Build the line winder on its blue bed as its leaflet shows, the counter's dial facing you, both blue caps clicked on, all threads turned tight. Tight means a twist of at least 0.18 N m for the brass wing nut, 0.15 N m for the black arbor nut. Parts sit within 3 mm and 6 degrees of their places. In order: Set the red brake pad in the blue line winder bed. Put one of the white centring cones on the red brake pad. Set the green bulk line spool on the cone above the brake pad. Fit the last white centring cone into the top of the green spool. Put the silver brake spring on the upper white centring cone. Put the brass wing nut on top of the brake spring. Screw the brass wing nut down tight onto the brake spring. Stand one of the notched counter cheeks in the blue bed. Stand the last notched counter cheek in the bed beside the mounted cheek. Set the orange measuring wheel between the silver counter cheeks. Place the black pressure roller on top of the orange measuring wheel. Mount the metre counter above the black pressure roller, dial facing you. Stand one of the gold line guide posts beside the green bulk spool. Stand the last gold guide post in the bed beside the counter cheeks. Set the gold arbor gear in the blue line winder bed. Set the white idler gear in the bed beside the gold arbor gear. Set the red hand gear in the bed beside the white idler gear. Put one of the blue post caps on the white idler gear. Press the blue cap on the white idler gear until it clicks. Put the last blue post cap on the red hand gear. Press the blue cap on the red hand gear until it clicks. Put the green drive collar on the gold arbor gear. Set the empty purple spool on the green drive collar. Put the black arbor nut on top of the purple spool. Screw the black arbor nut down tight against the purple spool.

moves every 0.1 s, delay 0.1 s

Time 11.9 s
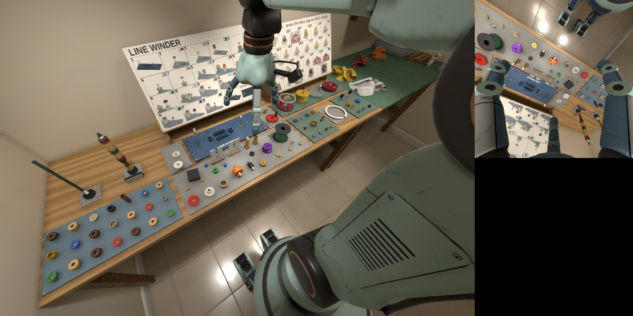C553 R513571345499600500415500447142t500418647i571541647m429541647e542505263

hold
B501498500
B504493500
B508487499
B512480499
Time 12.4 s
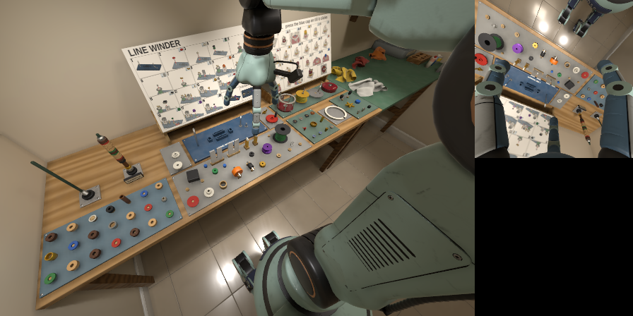C553 R513571346500600501415500447142t500418647i571541647m429541647e542505263

B516474499
B518470499
B519467498
B520466498
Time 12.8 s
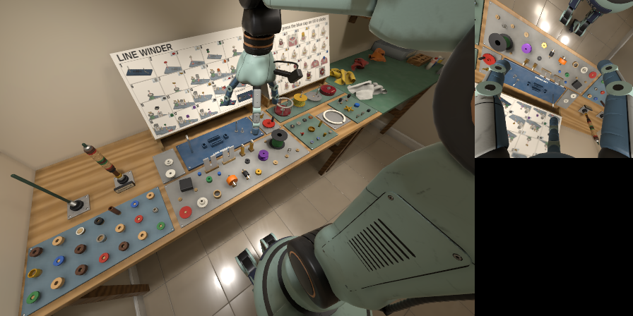C553 R513571345499600500415500447142t500418647i571541647m429541647e541505261

B521466498
B520467498
B518470498
B516474499
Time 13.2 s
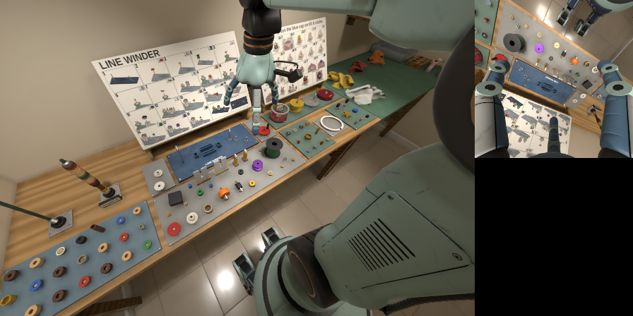C553 R513571345499600500415500447142t500418647i571541647m429541647e541505261

B513478499
B509484499
B506491500
hold
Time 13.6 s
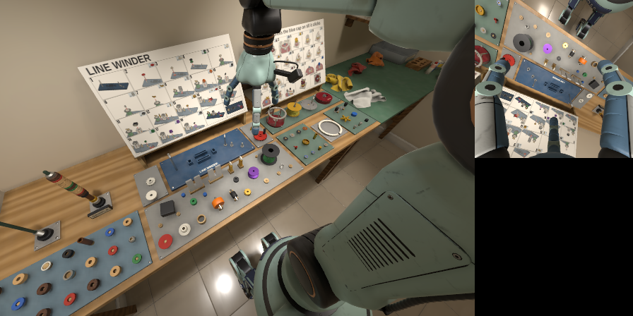C553 R513571345499600500415500447142t500418647i571541647m429541647e541505262

hold
hold
hold
hold
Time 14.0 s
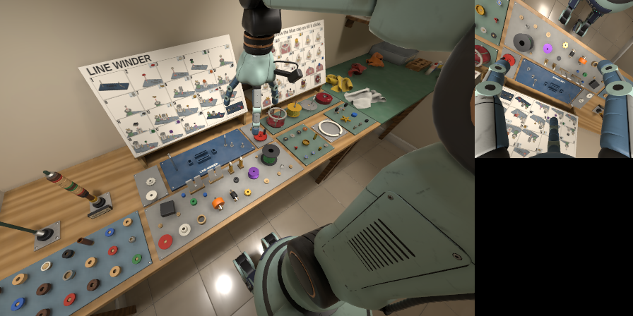C553 R513571345499600500415500447142t500418647i571541647m429541647e542505263

hold
hold
R494500494500501500500t500503500i497498500m503498500
R485502487500502500500t500512500i490494500m510494500
R474513477500504500500i490494500m510494500
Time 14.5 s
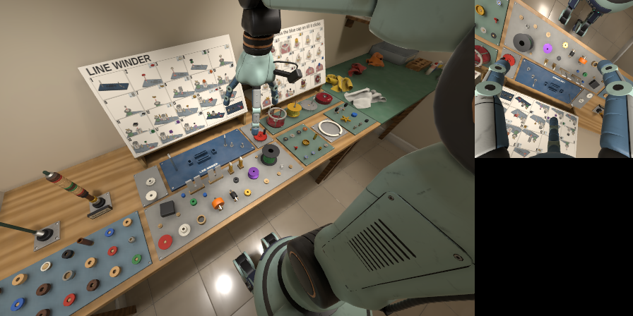C553 R512571344499600500415500448142t500419647i570540647m430540647e542505263

R465525469500506500500t500510499i491495499m509495499
R460533465500507500500t500507499i491495499m509495499
R459537464500507501500t500505500i490495500m510495500
R461539464500506501500t500505500i489494500m511494500
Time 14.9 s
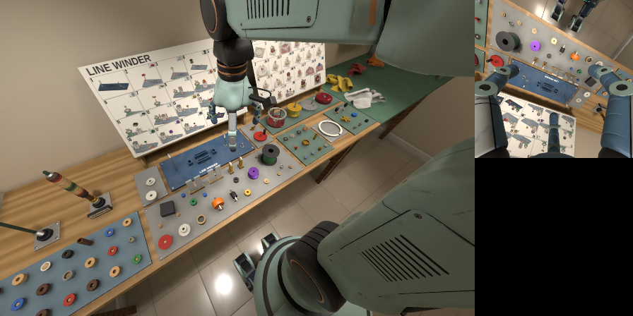C553 R498580333500600501411501455116t500433646i557533647m443533647e546505261

R461540464499506501500t500506500i489494500m511494500
R461541465499506501500t500508500i490494500m510494500
R461542466500506501500t500509500i491494500m509494500
R461543466500507501500t500509500i496497500m504497500
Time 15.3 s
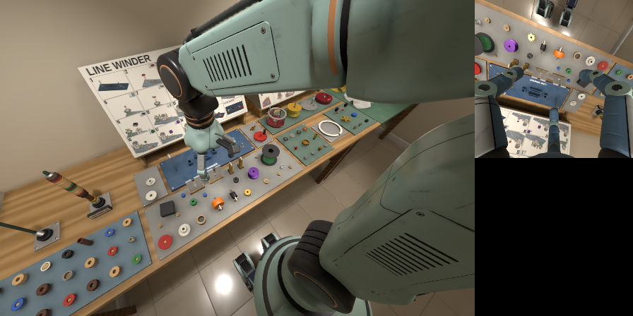C553 R481597317500600501407500463092t500440646i544526646m456526646e544505266

R462543466499507501500t500509500i496498500m504498500
R463543467499506501500t500508500i498499500m502499500
R463544468499506501500t500501500i495497499m505497499
R462546467499506501500t500510499i484491497m516491497
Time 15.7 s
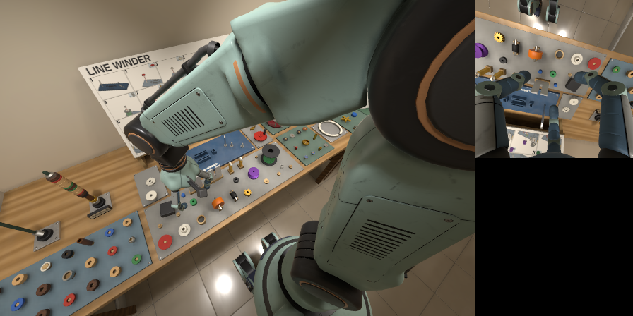C553 R464616303500600501404501472076t500452646i539522647m461522647e532507274

R463547468500506501500t500504500i496498500m504498500
R464548469500506501500i504503501m496503501
R466547470499505501500
R469547473499505501500
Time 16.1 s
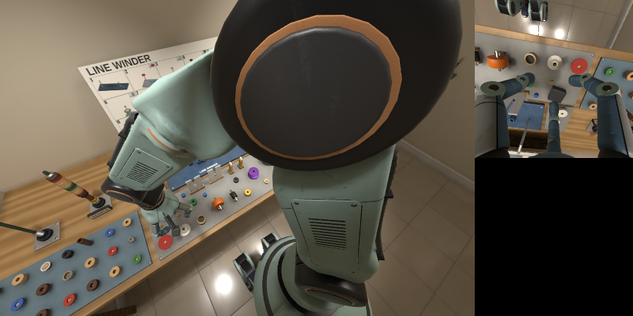C553 R448636289501600501402501481062t500457646i532519646m468519646e511514277

R474545478500504501500t500499500
R483536486500503501500i501500500m499500500
R492527492
R498514498
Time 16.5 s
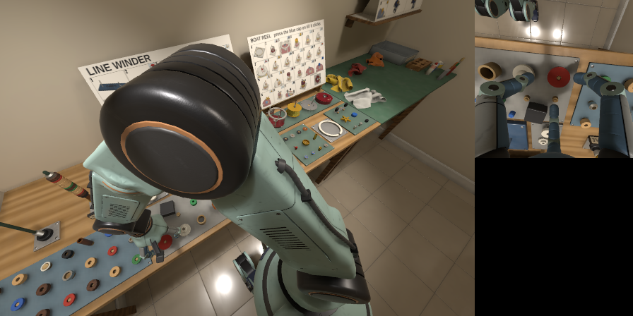C553 R437654280501600500401501487071t500456646i537522647m463522647e493525277

hold
hold
R500500500
R500501500t500505500i496497500m504497500
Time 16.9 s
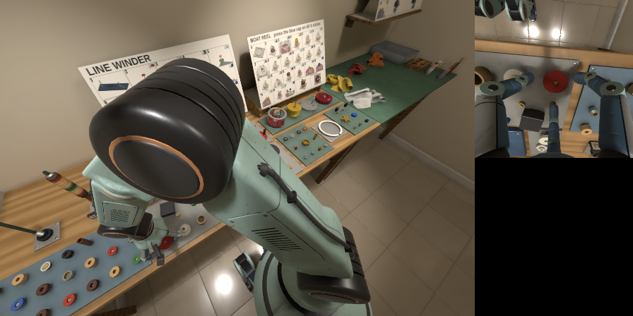C553 R436658279500600500401500488071t500456646i538522647m462522647e490527277

R499506499
R498511499t500505500i496498500m504498500
R498513499t500505500i495498500m505498500
R499512500t500505500i495498500m505498500
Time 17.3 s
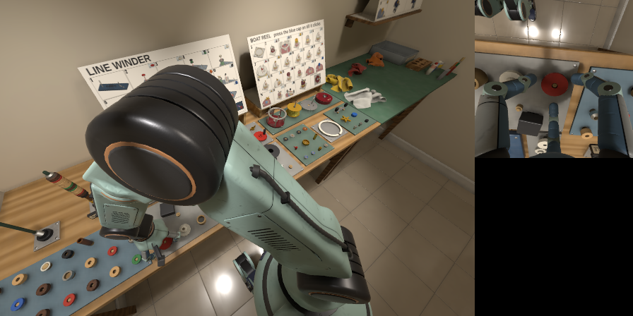C553 R436661279500600500401500488062t500461646i534519647m466519647e488528277

R500508500t500505500i496497500m504497500
R500504500t500505500i496497500m504497500
Rt500505500i496497500m504497500
Rt500505500i495498500m505498500
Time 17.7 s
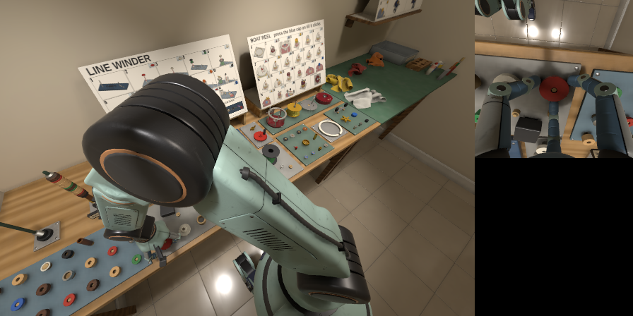C553 R436664279500600500401500488049t500468646i529516647m471516647e486530277

Rt500502500i498499500m502499500
Rt500503499i495497498m505497498
Rt500507497i489494496m511494496
Rt500511496i485491494m515492494
Ri486492495
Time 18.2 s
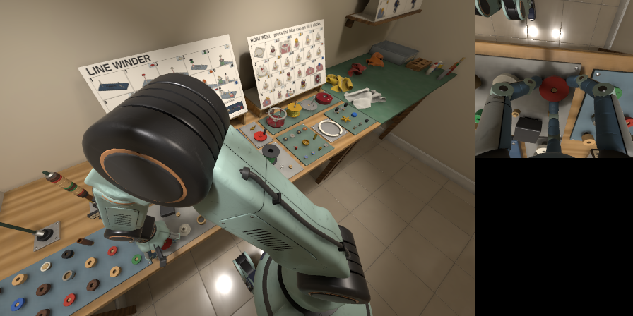C553 R436664279500600500401500488045t500470646i527515646m473515646e486530277

hold
R500498501m513492495
R500487504
R499475509
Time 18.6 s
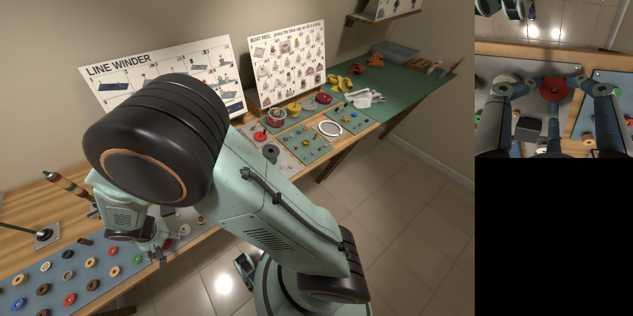C553 R436664279500600500401500488044t500470646i527515646m474515646e486530277

R498468522500501500500
R496466536500502500500
R496468545500502500500
R496471548500502500500
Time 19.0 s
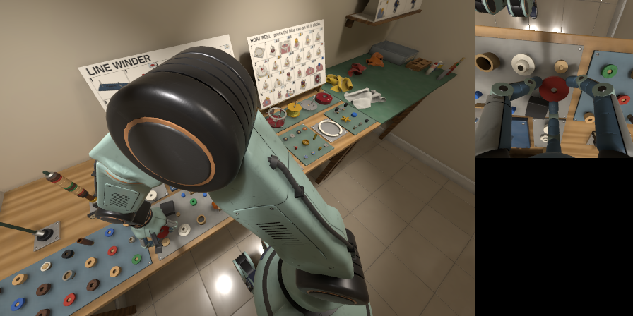C553 R435653285500600500401500489044t500470646i526515646m473515646e494525280

R496474550500502500500
R495477550
R495478552501502500500
R496480551
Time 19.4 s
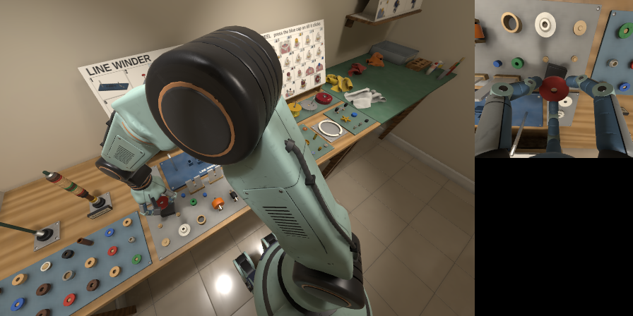C553 R434639309499600499400499491044t500470646i526515646m473515646e499524286

R496481553501502500500
R495483554500502500500
R495486554500502500500
R495489554501502500500
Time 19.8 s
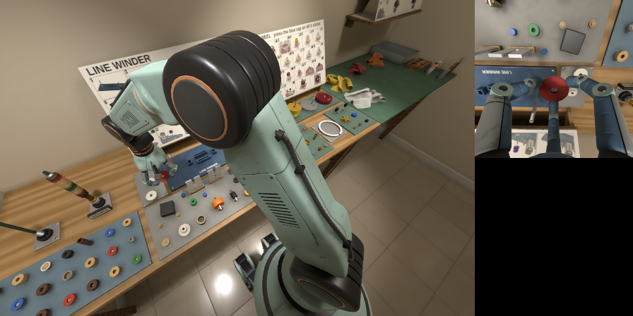C553 R432631332499600499400499494044t500470646i526515646m473515646e499527294

R496494549501502500500
R496500542501502500500
R497508526
R499514512
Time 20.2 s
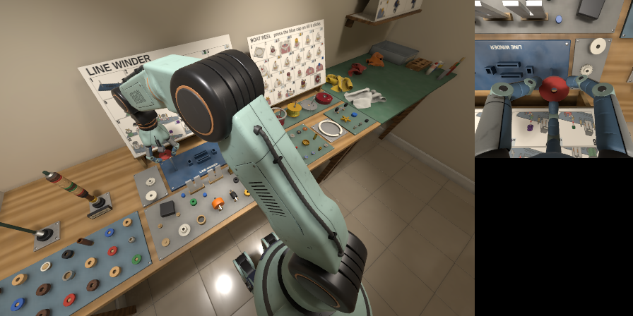C553 R430628353499600499400499497044t500470646i526515646m473515646e495536303

R500510503
hold
hold
hold
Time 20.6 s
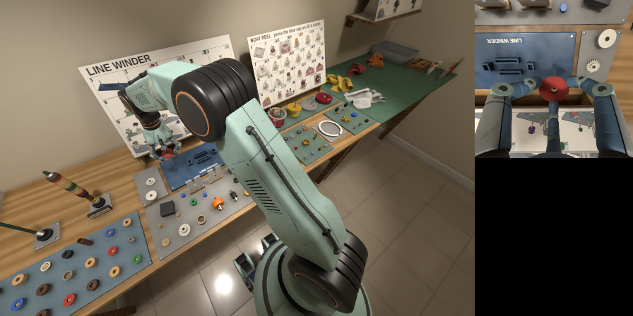C553 R430632357499600500400499497044t500470646i526515646m473515646e494538306

hold
R500501500
R500503500
R500504499
R500504499
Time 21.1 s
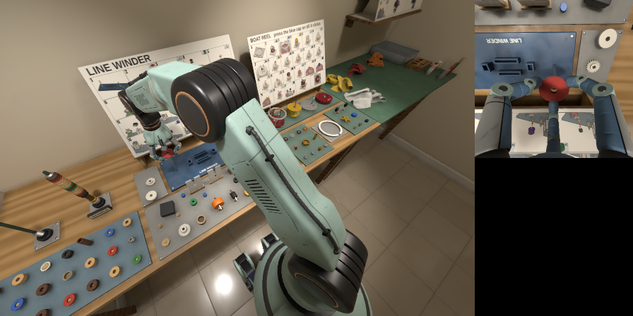C553 R430633356499600500400499497044t500470646i526515646m473515646e494538306

R500505500i487491495m514493495
R500505500
hold
hold
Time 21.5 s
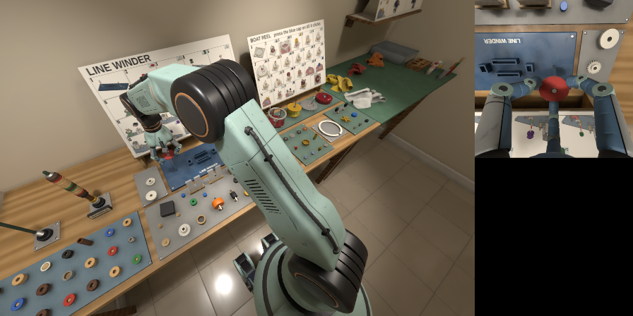C553 R430634356499600500400499497044t500470646i527515646m474515646e493539306

hold
R500512500
R500526500
R500536500
R500539500
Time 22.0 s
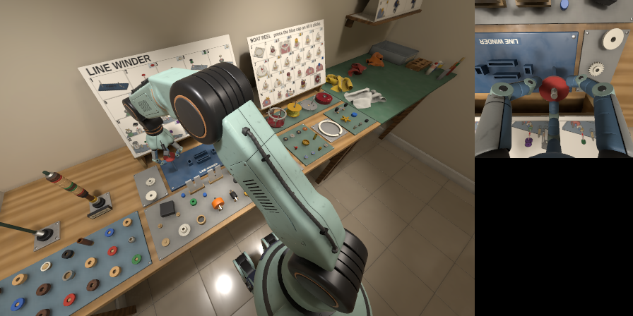C553 R430640356499600500400499497044t500470646i527514646m474515646e492541307

R500533500
R500523500
R500513499
Ri486493495m512492496
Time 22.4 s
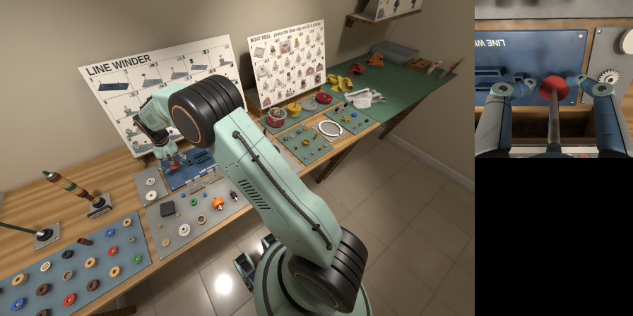C553 R430654356500600500400500497044t500470646i527514646m474515646e489547310

R500500500499500500500
hold
hold
Rt500508497i490494496m510494496
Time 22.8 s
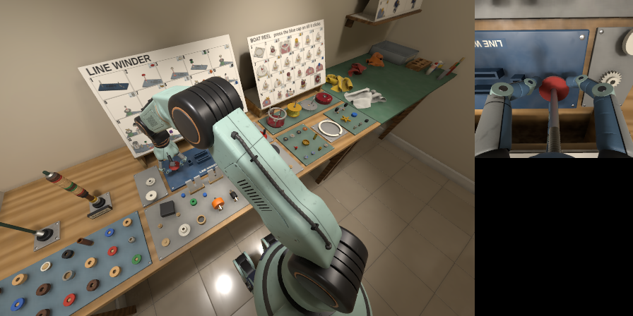C553 R430655356499600499400499497044t500470646i526515646m473515646e489548310

Rt500503499i497498499m504498499
Rt500499500i501500500m499501500
Rt500497500i503502500m497502500
Rt500495500i504502500m496502500
Rt500494500i505503500m496503500
Rt500496500i503502500
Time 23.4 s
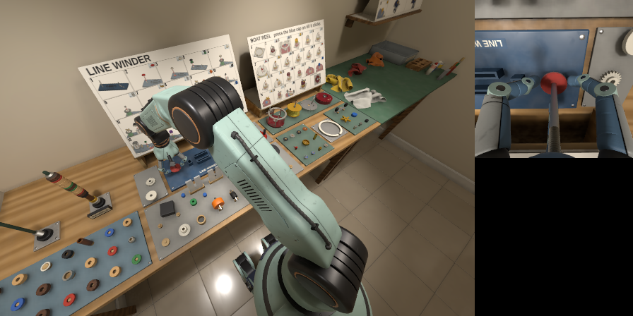C553 R430655356499600499400499497053t500466646i530517646m470517647e489548310

Rm499501500
R500498500
R500485500
R500470500
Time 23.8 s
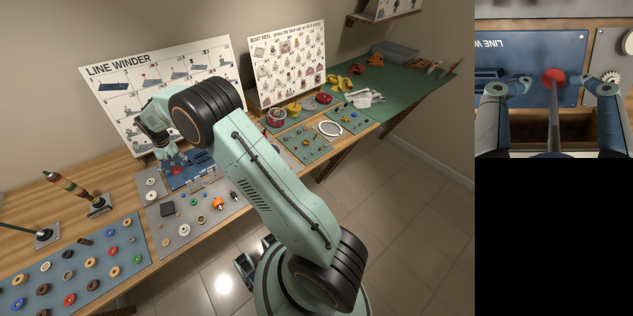C553 R430654356500600499400500497058t500463646i532519647m468518647e489547310

R500457500
R500453500
R500459500
R500471500
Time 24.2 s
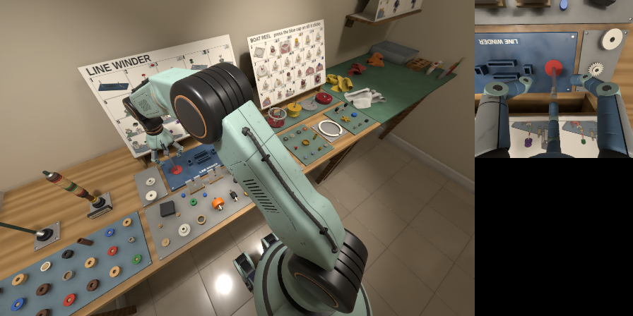C553 R430635356499600500400499497058t500463646i532519647m468518647e493540307

R500486500
R500495501
hold
R500500500
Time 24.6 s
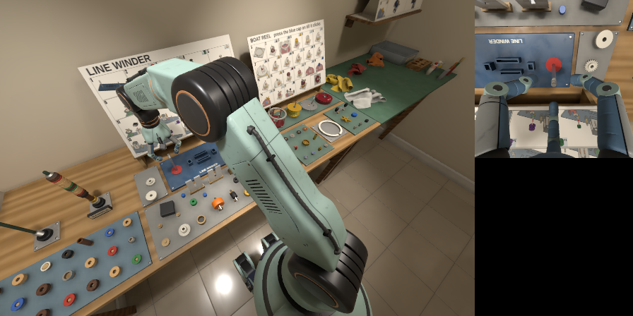C553 R430630356499600499400499497058t500463646i532519647m468518647e494538305

R500500498t500504500i496497500m505498500
R503497489500501500500
R508494477t500504500i496497500m505498500
R513496460501501500500t500504500i496498500m504497500
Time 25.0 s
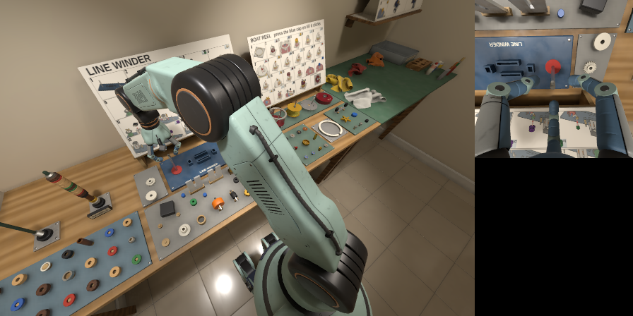C553 R431629353499600499400499498050t500466646i529516647m472517647e495536304

R517503446500502500500t500504500m503498500
R520509440500502500500t500501500i497499499m503498499
R521513439500502500500t500505499i493496498m507496498
R520515439499502499500t500501500i498499499m502499499
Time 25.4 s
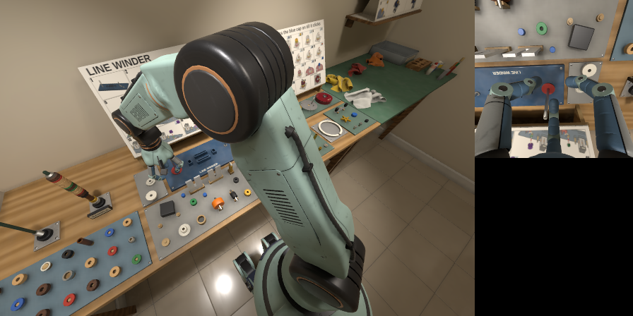C553 R438631330499600501400499501042t500470646i525515646m475514646e502525294

R519517440499502499500t500505499i494496498m506496498
R519521441499502500500t500499501i503502501m497502501
R519524444499502500500
R517528450
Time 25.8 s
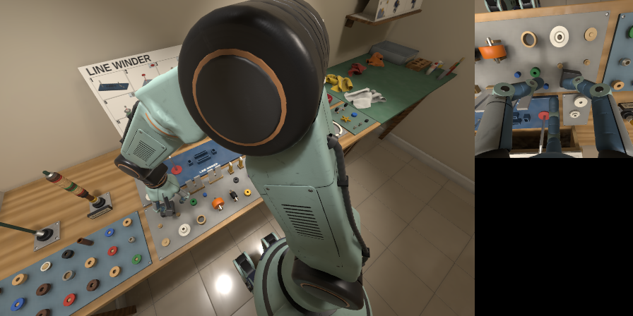C553 R446640304499600501400499504036t500472646i522513645m478512645e507518284

R514530458499501500500i502501501
R509528473
R504522487
R501512496
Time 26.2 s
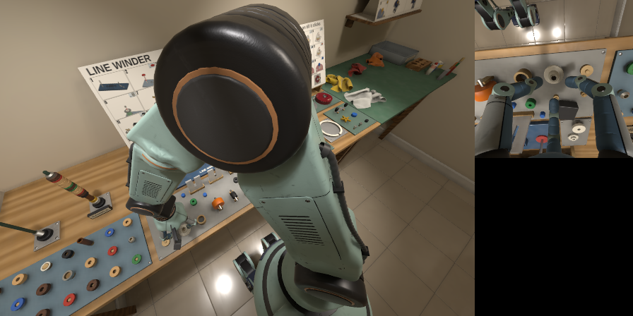C553 R451652289499600500400499505041t500471647i525515647m476514646e504519280

R500504499
hold
hold
R500506501t500505500i496497500m504498500
R500512501
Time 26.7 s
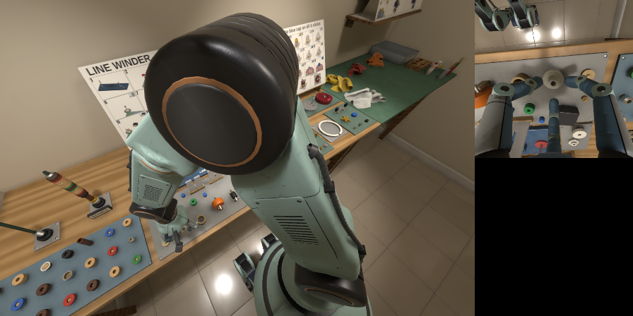C553 R452654288499600500400499505041t500471647i525515647m476514646e501520280

R500513501t500505500i496498500m504498500
R500511501t500505500i495498500m504498500
R500508500t500505500i496498500m504498500
R500504500t500505500i496497500m504497500
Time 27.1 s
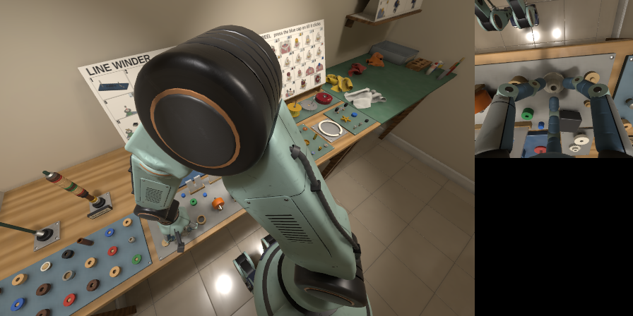C553 R452659288499600500400499505031t500477647i521512647m480512646e498523282

Rt500505500i496497500m504497500
R500500500t500505500i496497500m504497500
Rt500505500i495498500m504498500
Rt500501500i495498500m500499500
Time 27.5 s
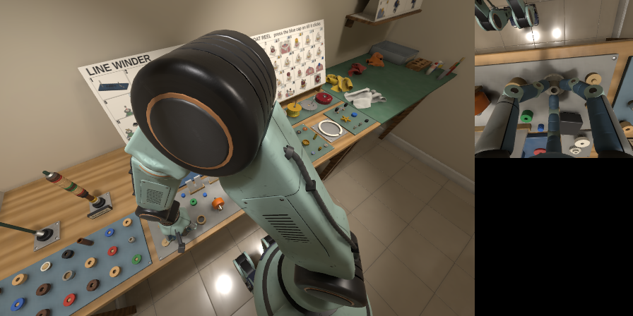C553 R452660288499600500400499505019t500483647i516509647m484509647e497523282

Rt500503499i497499499m503498499
Rt500507497i492496496m508495496
Rt500509496i491494494m512494494
hold
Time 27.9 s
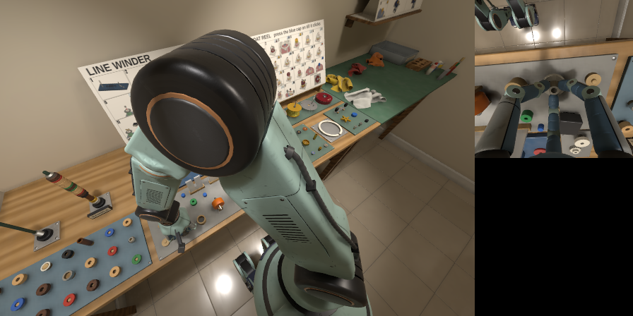C553 R452660288499600500400499505017t500484647i514508647m484509647e497523282

R499498501
R499488503m510495495
R497477507
R494469519
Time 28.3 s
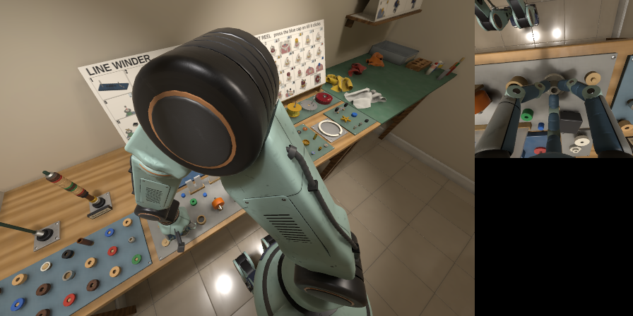C553 R451658289499600500400499505016t500485647i514508646m485509646e499522282

R490466531
R487467538
R486471541t500509496i489495495m511493495
R486474543t500508496i491495495m509494495
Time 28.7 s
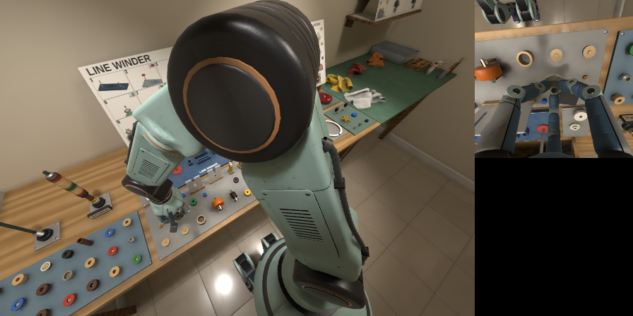C553 R448644301499600499400499505016t500485647i514508646m486509646e506519283

R486476544t500509496i490495495m511493495
R485477545t500510495i488493494m512493493
R485479545i487493493m514492493
R484481547t500509495i489494494m512493493
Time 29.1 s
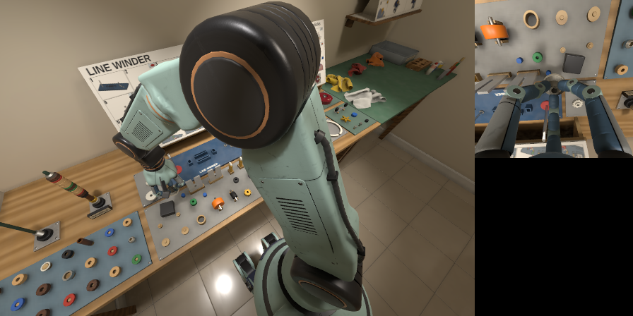C553 R442633320499600499400499505015t500486647i514508646m485508647e506520288

R484483548t500510495i488493493m513492493
R484485549i487492493
R484488547t500509496i488493494m512493494
R486493543t500510495i487493493m514492492
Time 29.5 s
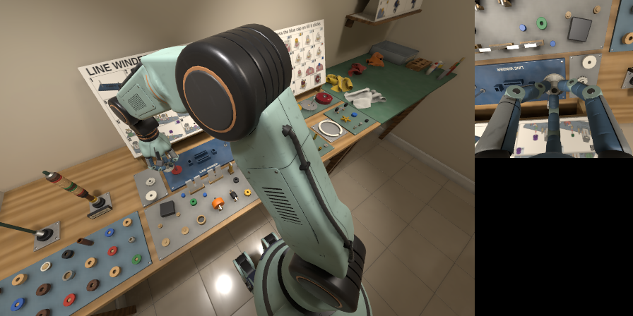C553 R435625340499600499400499505015t500486646i514508646m486508646e501527296

R488501536
R492509523501500500500
R497513510
R500509502t500508496i489494494m511493494
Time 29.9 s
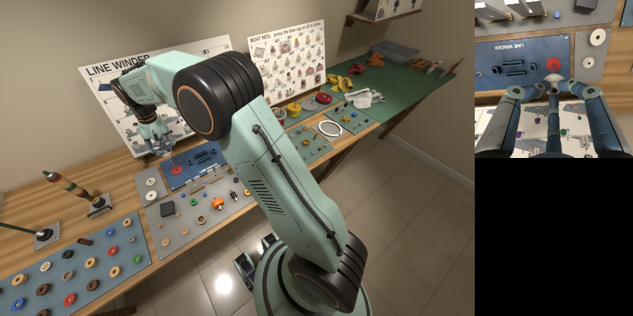C553 R430625355500600499400500505015t500486646i514508646m486508646e495536304

R500503500t500507497i491495495m509495495
hold
hold
Ri491495496
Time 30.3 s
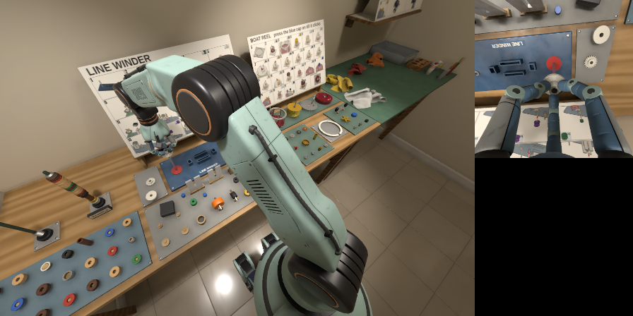C553 R430627356499600500400499505015t500485646i514508646m485508646e495537305

R501502500
R501504500
R500505500
R500505500
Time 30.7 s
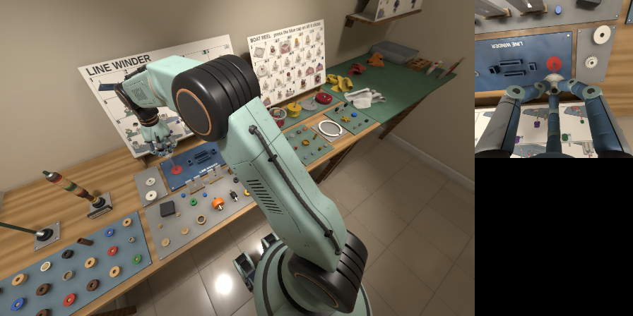C553 R430628356499600500400499505015t500485646i514508646m486508646e495537305

R500505500
R500504500
hold
R500501500
